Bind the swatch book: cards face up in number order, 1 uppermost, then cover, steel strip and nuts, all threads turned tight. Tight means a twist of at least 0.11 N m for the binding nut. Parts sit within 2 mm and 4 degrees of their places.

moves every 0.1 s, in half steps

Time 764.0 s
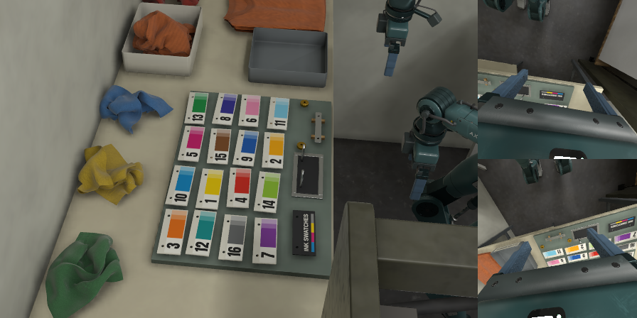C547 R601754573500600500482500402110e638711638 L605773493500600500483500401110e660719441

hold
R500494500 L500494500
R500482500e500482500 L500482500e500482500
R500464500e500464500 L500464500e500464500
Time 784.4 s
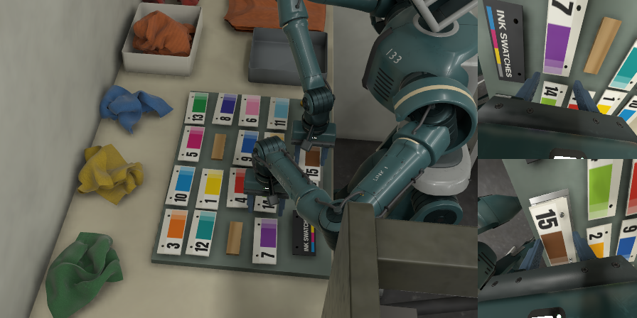C547 R555818544499600500401499512057e539719604 L524823507500600500401500513065e556753442

R502502496
R503502499
R500502504
R496502503
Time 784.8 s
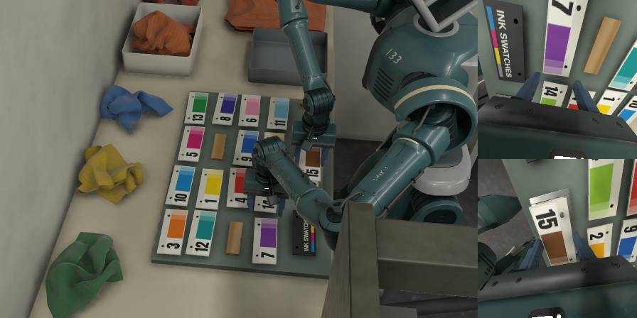C547 R555819545499600500401499512057e539720604 L524823507500600500401500513065e556753442

R496502498
R499504497
R500506500
R502504501
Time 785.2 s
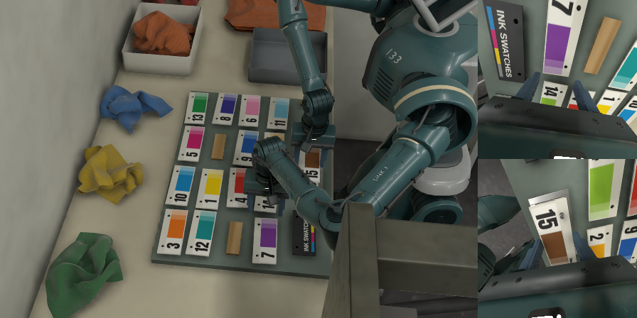C547 R555820544499600500401499512057e539720604 L524823507500600500401500513065e556753442

hold
hold
hold
R500522500
R499544502
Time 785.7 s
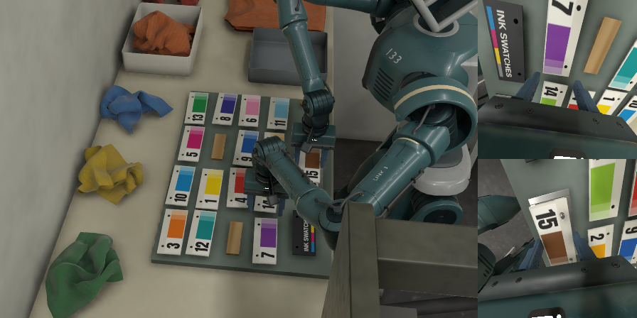C547 R555821544499600500401499512057e538721603 L524823507500600500401500513065e556753442

R500550500
R500540500
R500524500
R500510500500500500510
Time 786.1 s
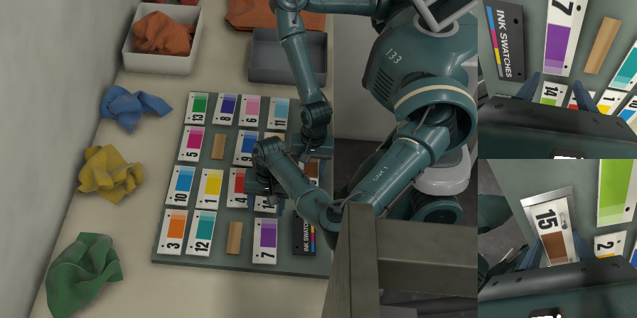C547 R555830544499600500401499512057e538727601 L524823507500600500401500513065e556753442

R500504500500500500509
hold
hold
R500496500
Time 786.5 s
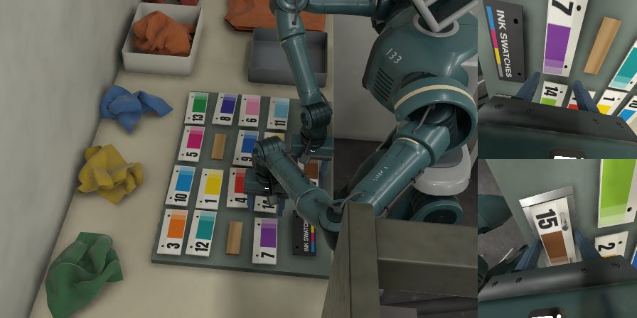C547 R555831544499600500401499512066e538728601 L524823507500600500401500513065e556753442

R500478500
R497456501
R493428505
R481414515 L499500502
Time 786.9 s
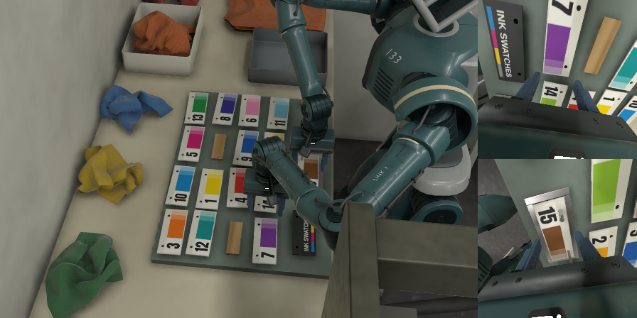C547 R554821545499600500401499512066e538722604 L524823507500600500401500513065e556753442

R456438539 L501500512
R432472560 L504500529
R419496574e506494581 L505500552
R416504574e509502576 L506500568
